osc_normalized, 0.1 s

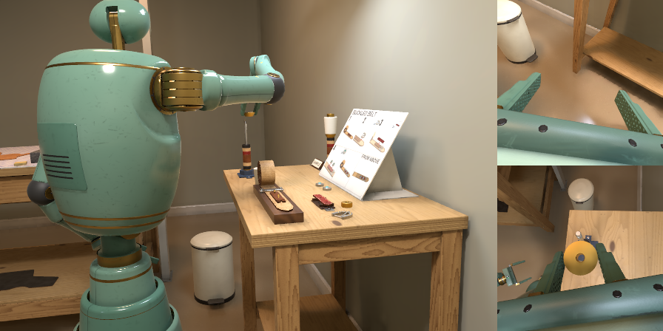R 649 -31 1130, 30 50 -81, 85 -52 0, 46. L 296 226 599, 81 -22 -54, -33 -94 -12, 110. Base. Camera -703 -976 1201, 80 57 -17, 57 -82 -4

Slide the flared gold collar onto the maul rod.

[0.023, 0.033, 0.000, 0.000, 0.000, 0.000, 0.37, 0.000, 0.000, 0.000, 0.000, 0.000, 0.000, -1.00, 0.000, 0.000, 0.000]
